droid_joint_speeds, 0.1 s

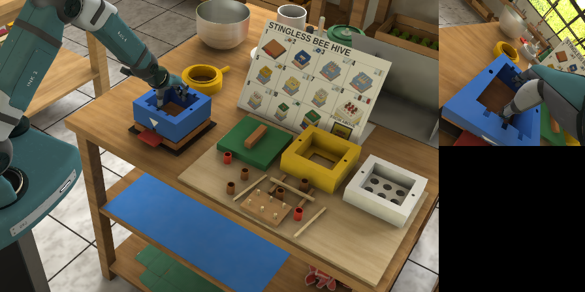R joints -81 39 105 -2 2, 135 593 97, -1 2 -100, 17 98 1, 85, tips 15 2 127, 21 104 125, 4 101 127. Torso joints 708. Base. Camera 825 -492 1053, -32 68 -66, 89 46 4

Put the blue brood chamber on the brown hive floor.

[-0.02, 0.06, -0.01, -0.05, 0.02, 0.00, 0.000, 0.000, 0.000, 0.000, 0.000, 0.000, 0.000, 0.000, 0.000, 0.000, 0.000, 0.000, 0.00]
